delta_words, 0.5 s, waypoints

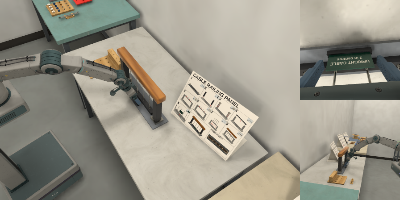R -98 1166 984, 31 93 19, -52 0 86, 106. Base. Camera 1220, 0 77 63, 100 0 0

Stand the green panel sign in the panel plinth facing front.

R left 45 up 84 near 28 tipaway 0 B500500500
